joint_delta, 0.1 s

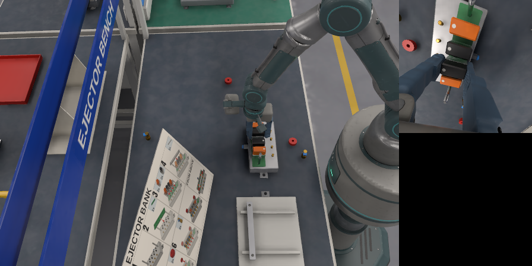R joints 5 32 125 0 22 75, 461 -41 78, 0 0 -100, 99 16 0, 43. Torso joints 269. Base. Camera 442 728 1227, 15 -54 -83, -98 -18 -6

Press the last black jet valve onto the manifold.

R501502499500499504490 B500500500
